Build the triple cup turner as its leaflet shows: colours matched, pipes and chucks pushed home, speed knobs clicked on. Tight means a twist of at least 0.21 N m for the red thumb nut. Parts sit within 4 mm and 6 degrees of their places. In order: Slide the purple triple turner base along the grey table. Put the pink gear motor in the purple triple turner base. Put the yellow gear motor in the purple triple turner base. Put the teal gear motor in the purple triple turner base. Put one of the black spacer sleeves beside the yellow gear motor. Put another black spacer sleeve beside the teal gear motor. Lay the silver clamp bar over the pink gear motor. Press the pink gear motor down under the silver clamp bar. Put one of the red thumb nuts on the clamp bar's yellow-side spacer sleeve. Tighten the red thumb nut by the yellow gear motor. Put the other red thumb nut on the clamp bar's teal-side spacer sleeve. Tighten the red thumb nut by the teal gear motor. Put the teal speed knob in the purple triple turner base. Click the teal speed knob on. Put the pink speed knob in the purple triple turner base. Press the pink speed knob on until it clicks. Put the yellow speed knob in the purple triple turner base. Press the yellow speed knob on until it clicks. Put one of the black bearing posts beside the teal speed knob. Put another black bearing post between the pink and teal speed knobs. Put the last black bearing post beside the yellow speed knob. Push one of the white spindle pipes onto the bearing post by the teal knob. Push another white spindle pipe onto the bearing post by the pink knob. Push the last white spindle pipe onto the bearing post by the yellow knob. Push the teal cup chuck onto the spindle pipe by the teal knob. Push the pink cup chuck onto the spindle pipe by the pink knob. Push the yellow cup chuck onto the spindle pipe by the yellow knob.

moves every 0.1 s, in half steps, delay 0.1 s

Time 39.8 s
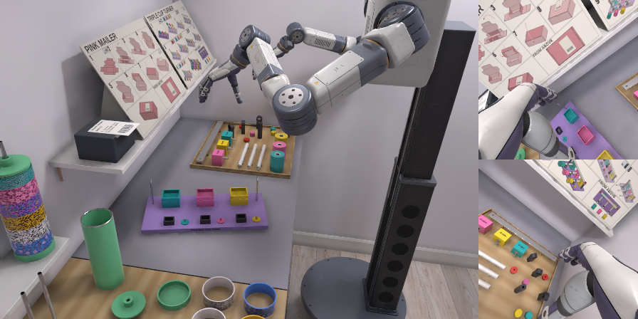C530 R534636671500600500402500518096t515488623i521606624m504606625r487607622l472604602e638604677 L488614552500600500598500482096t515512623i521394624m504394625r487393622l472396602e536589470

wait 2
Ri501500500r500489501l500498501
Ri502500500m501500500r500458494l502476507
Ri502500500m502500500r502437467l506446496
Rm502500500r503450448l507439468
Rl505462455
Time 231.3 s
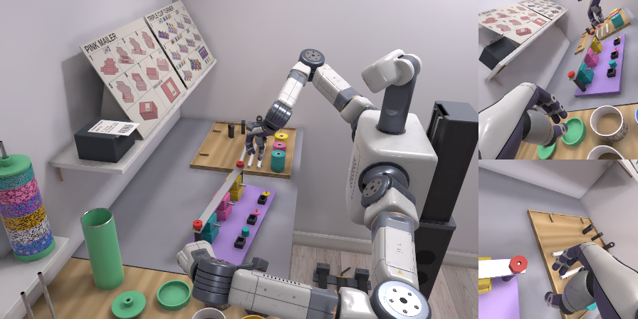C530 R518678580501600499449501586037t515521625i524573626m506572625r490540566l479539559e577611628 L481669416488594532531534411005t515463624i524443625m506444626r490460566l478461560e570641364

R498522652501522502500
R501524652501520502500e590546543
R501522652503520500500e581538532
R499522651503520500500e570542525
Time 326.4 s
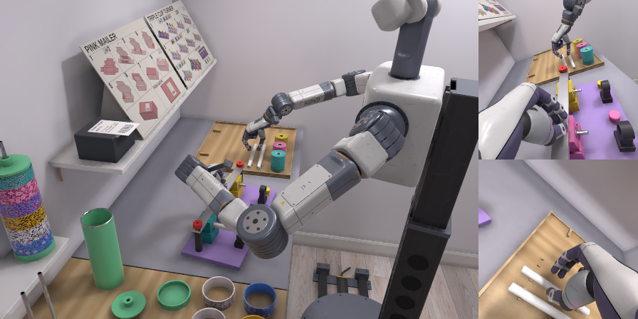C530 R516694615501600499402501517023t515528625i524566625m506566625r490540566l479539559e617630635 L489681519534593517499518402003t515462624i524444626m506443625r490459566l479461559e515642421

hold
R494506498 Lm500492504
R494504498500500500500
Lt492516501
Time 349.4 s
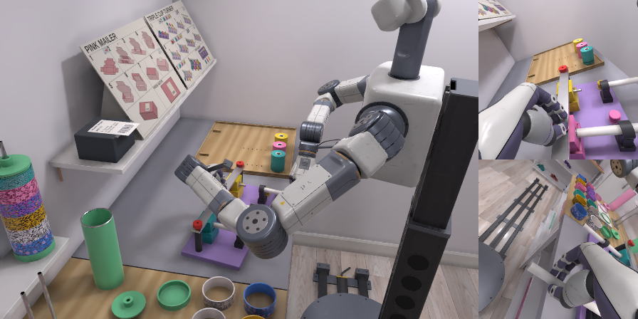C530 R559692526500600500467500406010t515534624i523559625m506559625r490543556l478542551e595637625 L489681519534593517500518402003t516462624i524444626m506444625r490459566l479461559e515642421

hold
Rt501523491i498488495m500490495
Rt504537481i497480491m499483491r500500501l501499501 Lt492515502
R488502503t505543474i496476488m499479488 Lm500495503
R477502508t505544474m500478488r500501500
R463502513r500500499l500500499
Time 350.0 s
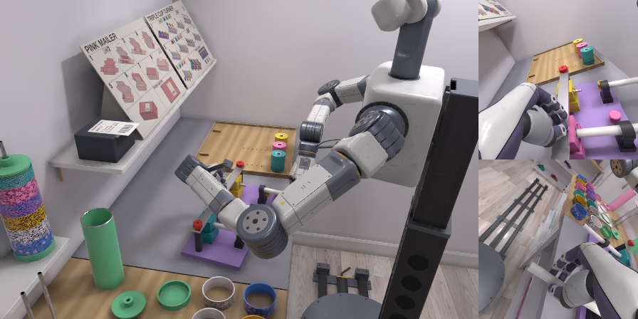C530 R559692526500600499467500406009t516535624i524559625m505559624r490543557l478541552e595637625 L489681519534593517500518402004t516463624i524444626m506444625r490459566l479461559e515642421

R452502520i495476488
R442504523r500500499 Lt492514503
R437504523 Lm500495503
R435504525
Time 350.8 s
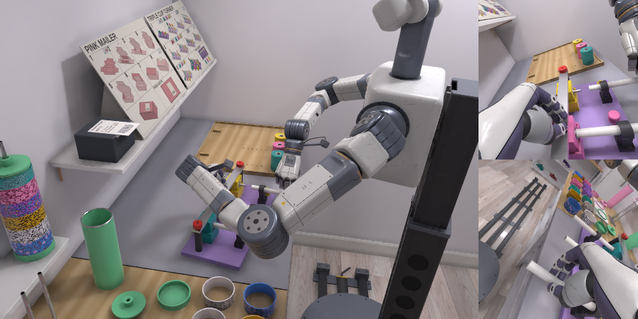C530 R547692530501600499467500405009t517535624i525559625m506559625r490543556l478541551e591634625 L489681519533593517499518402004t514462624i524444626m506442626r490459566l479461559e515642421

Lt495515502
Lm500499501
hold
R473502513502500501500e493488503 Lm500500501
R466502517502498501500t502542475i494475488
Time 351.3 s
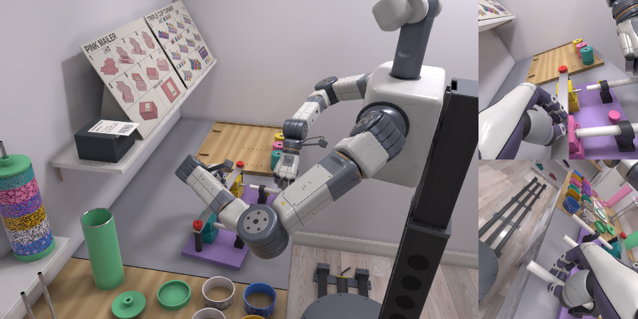C530 R546692530501600499468500405008t517535624i525559625m506559625r490543556l478541551e591633625 L489681519533593517499518402004t515462624i524444626m506442626r490459566l479461559e515642421

R458502521500498500500
R453502521500498500500 Lm500500501
R450500521 Lt495515502
R452502520 Lm499501500
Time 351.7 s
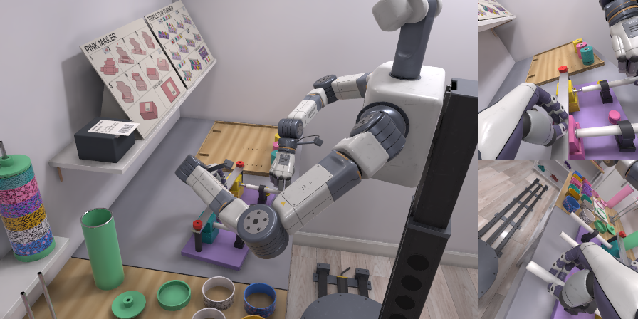C530 R542692533502600499470500405009t517535624i526559625m506559625r490543556l478541551e589631625 L489681519533593517500518402004t515462624i524444626m507442626r490459566l479461559e515642421

R452502520
R453504518 Lt495514503
R457502516
Lt496513503
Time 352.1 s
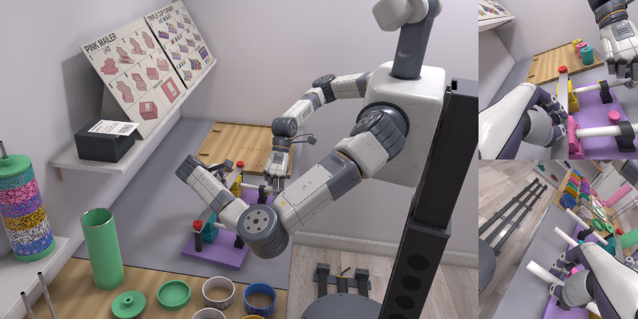C530 R537692534502600499470500405009t517535624i526559625m506559625r490543556l478541551e587631624 L489681519533593517499518402004t514462624i524444626m506442626r490459566l479461559e515642421

Lm500502500
Rt505543473i494476488
Lm500503500
Rt503534482i496481492m499483491 Lt496514503
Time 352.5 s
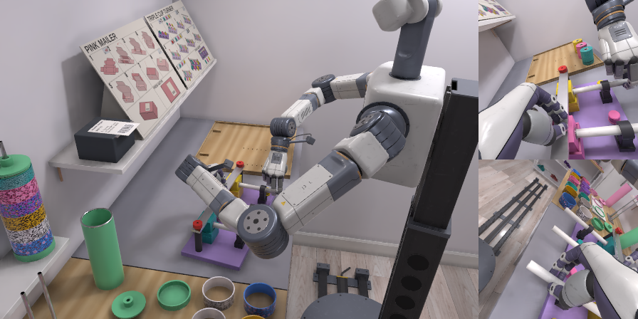C530 R537692534502600499470500405008t518536623i523560625m506559625r490543556l478541551e587631624 L489681519533593517499518402004t515462624i524444626m506442626r490459566l479461559e515642421

R481502509502502501500t500512496i500493498m500494497
R485502507t499498500i501501500m500501500 Lt496513502m500503499
R493502503500500500500t498496500i500503500m499503500
R497502500t498495500i500504500m499504500 Lt496514502
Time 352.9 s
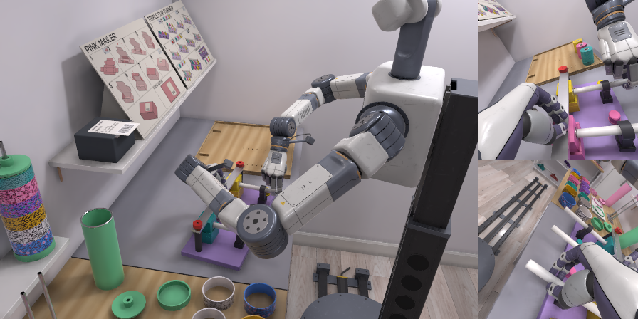C530 R536692535501600500470500405014t519533624i525562626m506562625r490543556l478541551e587631624 L489681519534593517499518402004t516462624i524444626m507443625r490459566l479461559e515642421

R501502498500500497500t497483500i501516499m500516499r500498504l500499503 Lm499503499
R500498500t498473501i499525500m500526500r500499504
R497482500t498476500i499522499m500523500r500498507l501498506
R496458502t499486500l501499503
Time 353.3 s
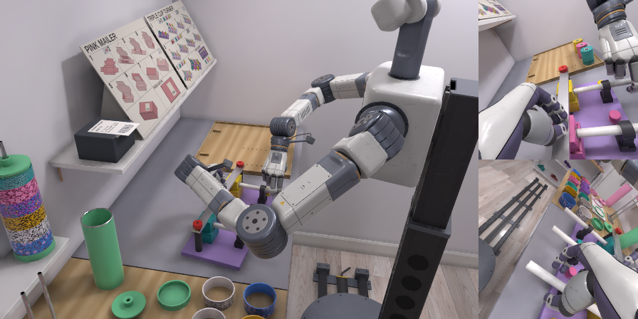C530 R537691534502600499470500405061t516509625i525585626m506585625r490541560l478540554e587630624 L488681519534593517499518402003t516462624i524444626m506444625r490459566l479461559e515642421

R495422504500500500500i499504500m500504500r500500504e492454514
R492402514502502504500r500500502l500500502 Lt494513502m500501500
R484436557512508518500r500500502
R474490602520514534500
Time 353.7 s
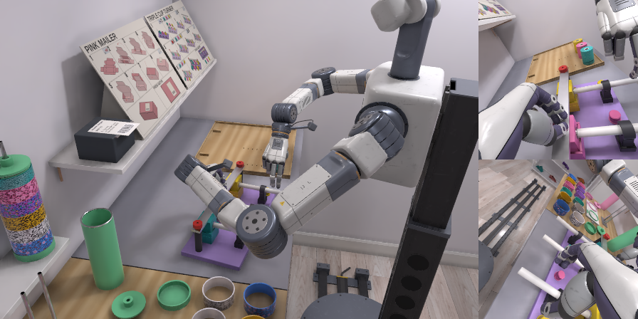C530 R536676538498600502468501405070t515504624i524589626m506589625r490541565l478539558e588622628 L488681519534593517499518402003t517462624i524444626m506444625r490459566l479461559e515642421

R468538634525516545500r500500502l501500502
R469552640527518549500 Lm500501501
R482552642530520551500 Lt493513503
R497544638532522555500 Lm500500501
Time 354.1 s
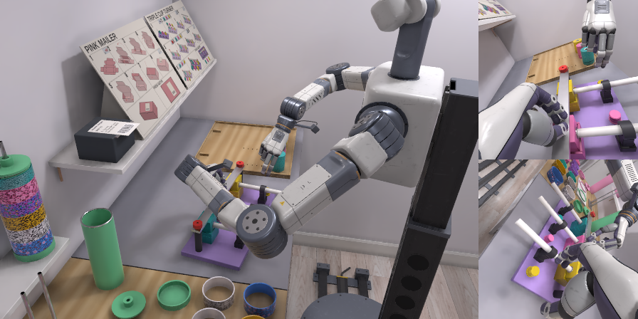C530 R530683564469593520456505410070t515504624i524589626m506589625r490541566l479539559e608622636 L488681519534593517500518402003t517463624i524444626m506445625r490459566l479461559e515642421

R520528627532522555500
R537512613530520554500 Lt493513502
R548500598528518550500 Lm500499501
R549496587526516546500 Lt492513502
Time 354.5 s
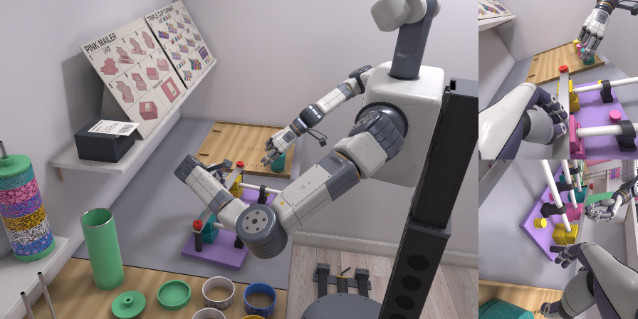C530 R536685587445572542443504418070t515504624i524589626m506589625r490541566l479539559e635625638 L488681519534593517500518402003t517462624i524444626m506445625r490459566l479461559e515642421

R547494578524516542500
R537502558520512531500
R523512536514508522500
R507516517
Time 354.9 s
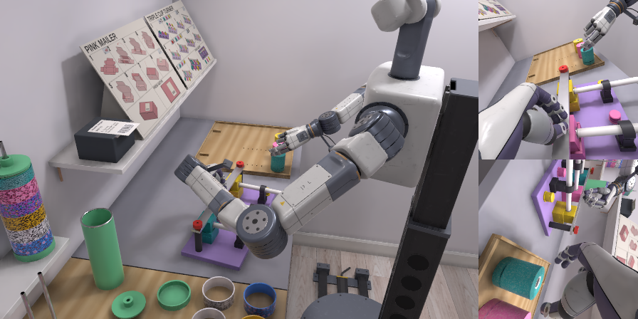C530 R544684599435552555436501423070t515504624i524589626m506589625r490541566l479539559e650624635 L488681519534593517500518402003t516462624i524444626m506444625r490459566l479461559e515642421

R499510509504502505500
Lt492514502m500498501
R494502501
hold
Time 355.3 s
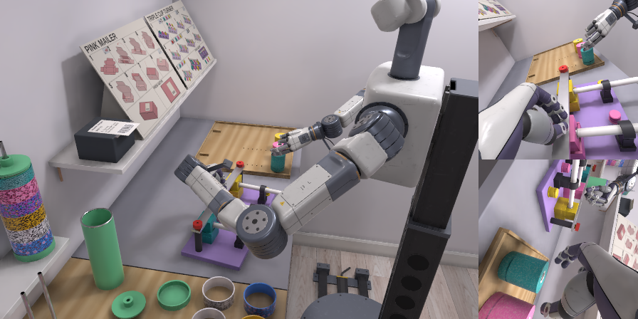C530 R544685600434550556435500424070t515504624i524589626m506589625r490541566l479539559e651625635 L488681519534593517500518402003t516462624i524444626m506444625r490459566l479461559e515642421

R494510501 Lt491514502
R494526501
R496542502
R496554502e489524495 Lt491515502
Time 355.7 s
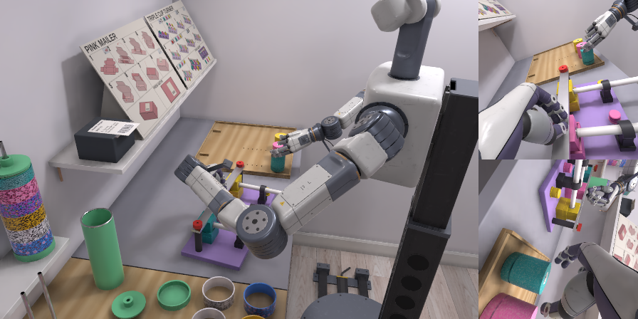C530 R544688600434550556435500424070t515504624i524589626m506589625r490541566l479539559e651627634 L488681519534593517500518402003t516461624i524444626m506444625r490459566l479461559e515642421

R496554502
R494546501
R496534499
Lm500498502
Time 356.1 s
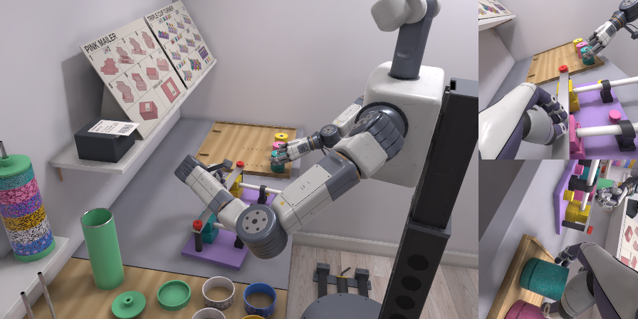C530 R544697600434550556435500424070t515504624i524589626m506589625r490541566l479539559e649631633 L488681519534593517500518402003t516462624i524444626m506444625r490459566l479461559e515642421

R496508502
hold
Lt491515502
Rt500505500i500496500m500495500 Lm500497502
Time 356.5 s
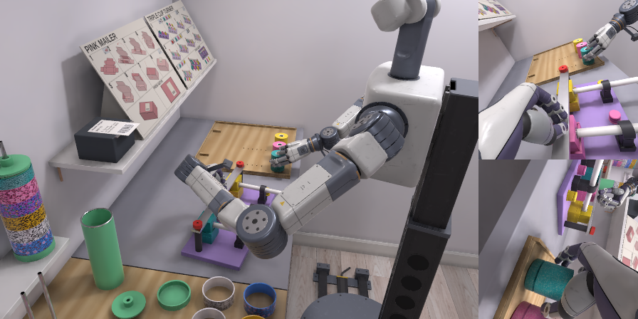C530 R544698600434550556435500424070t515504624i524589626m506589625r490541566l479539559e649632633 L488681519534593517500518402003t516462624i524444626m506444625r490459566l479461559e515642421

hold
Rt500505500i500496500m500495500
Rt500505500i500496500m500495500 Lt490516502
Rt500505500i500496500m500495500
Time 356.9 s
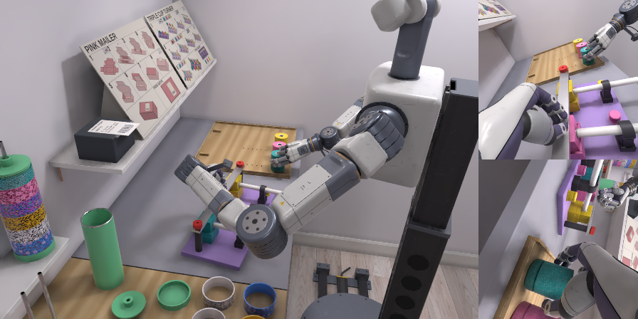C530 R544698600434550556435500424059t515510624i524584626m506583625r490541566l479539559e649632633 L488681519534593517500518402003t516462624i524444626m506444625r490459566l479461559e515642421

Rt500504500i500496500m500495500 Lm500496502
Rt500504500i500495500m500495500
Rt500499500i500495500m501500500
Ri500500499m500499500
Rt500511499i499497499m500495499r500500498l500500499
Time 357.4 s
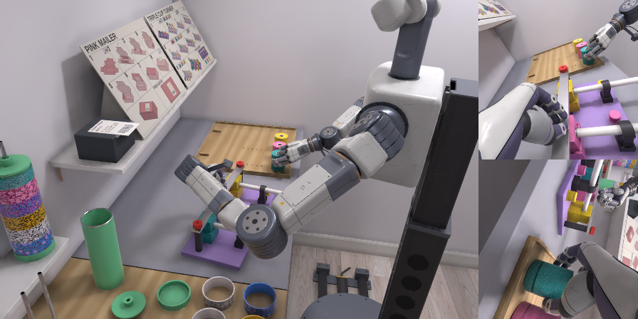C530 R544698600434550556435500424054t515511624i524579626m507580626r490541566l479539559e649632633 L489681519534593517500518402003t516462624i524444626m506444625r490459566l479461559e515642421

Rt501524497i499492499m499489498r500500497l500500497
Rt502531494i499486498m500486496
R496500499m500485496r500500497l501500497
R494484501t502529494i499484498m500483496r500500497 Lm501496503
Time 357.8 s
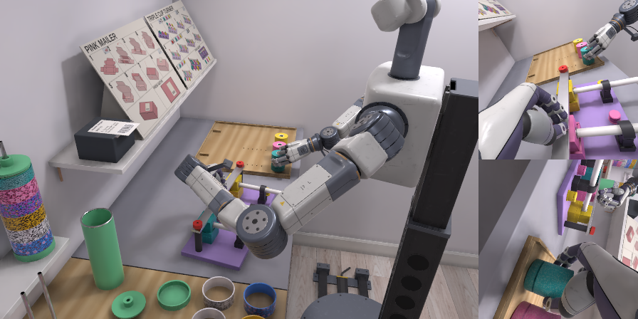C530 R544698600434550556435500424050t515514624i524579625m506579625r490541564l479539557e649631633 L489681519534593517500518402003t516462624i524444626m506444625r490459566l479461559e515642421

R494462501r500500497l501501498 Lm501495503
R493434503500498497500m499484496r500500497l500501498
R494414501496498495500
R495404504493496490500t502530493i498486498r500501497l500500498
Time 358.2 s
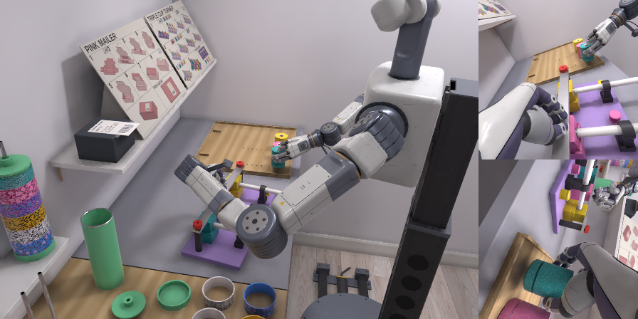C530 R544689600434551556436501424050t516513625i524579625m506579625r490540560l479540554e651625635 L488681519534593517500518402003t516462624i524444626m506444625r490459566l479461559e515642421

R495404504489494485500
R493402503487492481500r500501497l500501498
R492406501485492480500
R493408500482494480500 Lt490517502m500494503
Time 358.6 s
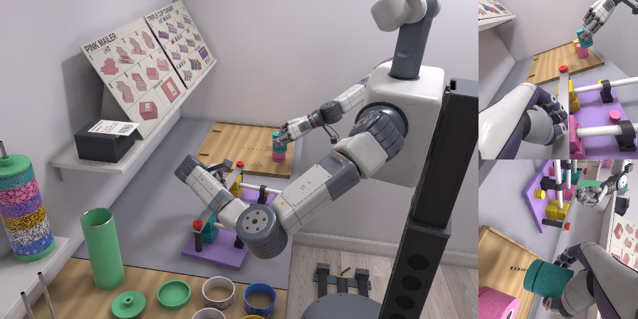C530 R544671600437560550439501421050t516514624i523579625m506579625r490541557l479541552e653611637 L488681519534593517500518402003t516462624i524444626m506444625r490459566l479461559e515642421

R493412500482494480500r499501499l500501499
R487418491481492479500
R470432466473488473500
R454446440464486467500e413508519
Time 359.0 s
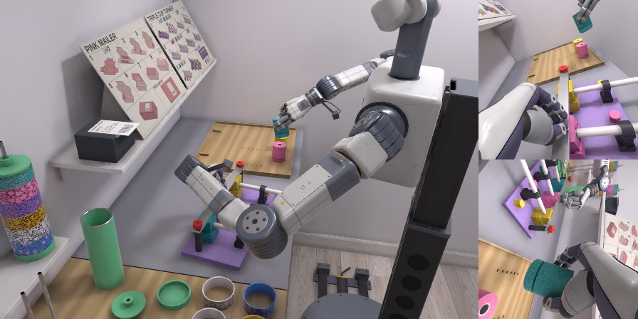C530 R543654599444573540442500418050t516514624i523579625m506579625r490542556l478542551e652606638 L489681519534593517500518402003t516462624i524444626m506444625r490459566l479461559e515642421

R441476411460484464500e377522520
R435512392460484464500e360532513 Lm501494503
R436540376461486465500e352546500
R442546368464486467500e354548487
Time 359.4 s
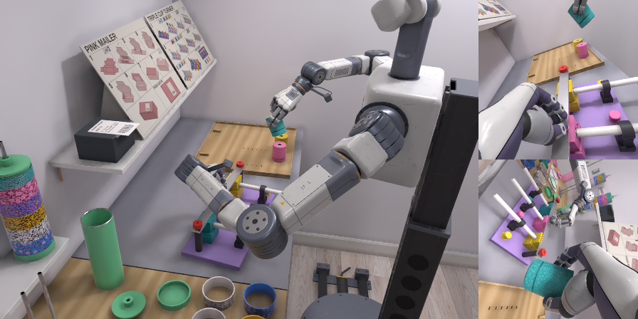C530 R534652581459590514450491414050t516514624i523579625m506579625r490542556l478542551e628612641 L489681519534593517500518402003t516462624i524444626m506444625r490459566l479461559e515642421

R453544363468486470500t501530494r500501500e363544476 Lt490518502
R463542363470488469500e372544465 Lt490518501
R474540361473488469500
R481540358473488469500 Lm500493503
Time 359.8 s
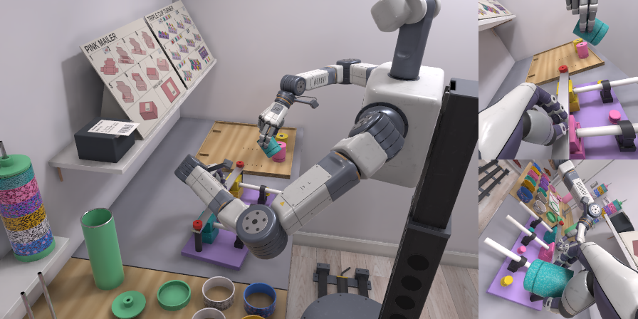C530 R527660555479597492454483413050t515514625i523579625m506579625r490543556l478542551e603620635 L489681519534593517500518402003t516463624i524444626m506444625r490459566l479461559e515642421

R489540357477486471500
R495540356478486472500 Lt491516503
R504538357481486472500 Lt491515503
R509538357481486472500e418546419
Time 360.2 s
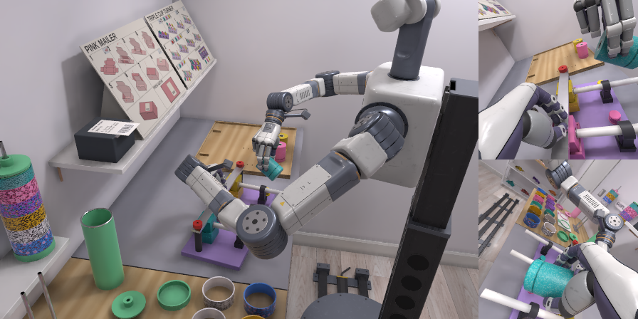C530 R527667527499597477459478412050t515514625i523579625m506579625r490543556l478542551e584630622 L489681519534593517500518402004t516463623i524444626m506444624r490459566l479461559e515642421

R515536358483486473500 Lm501493504
R520536359484486474500
R528536361487486473500
R533536361487486473500 Lt491515503
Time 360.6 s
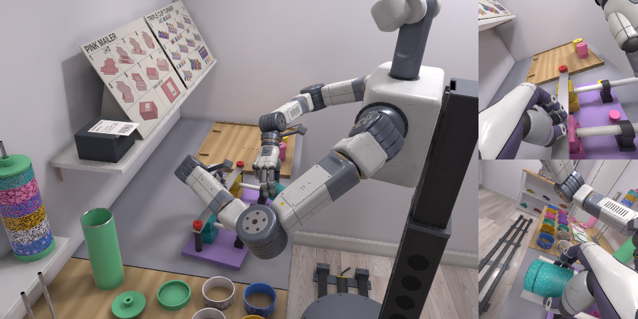C530 R532673499519593467463476410050t515514625i523579625m506579625r490543556l478542551e571639605 L489681519534593517500518402003t516462623i524444626m507444625r490459566l479461559e515642421

R536540364486486475500
R534546370487486476500e473550390
R525566403491490481500e492548411 Lm500493504
R511586444e510548438
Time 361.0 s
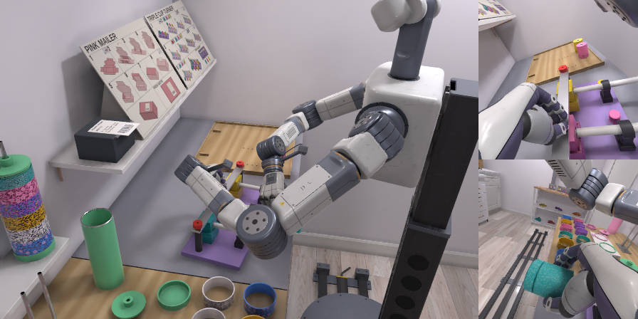C530 R540680474537585463468475409050t515514625i523579625m506579625r490543556l478542551e565648585 L488681519534593517500518402003t516461624i524444626m507443625r490459566l479461559e515642421

R492580484498500496500e519540467
R478550504e512522484 Lt491517502
R474518509
R484508506t501530493 Lm500493504
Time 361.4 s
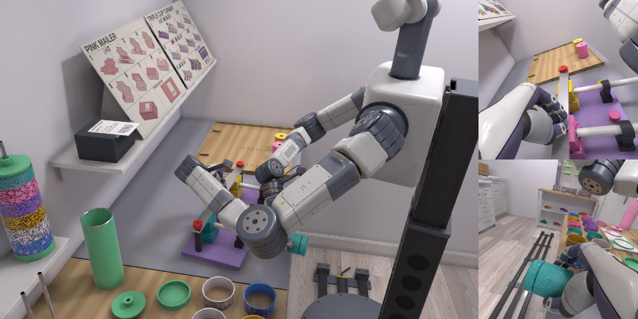C530 R539692470540584462468474409050t515514625i523579625m506579625r490543556l478542551e568654580 L489681519534593517500518402003t516462624i524444626m506444625r490459566l479461559e515642421

hold
hold
R488502506
R480502510498498499500
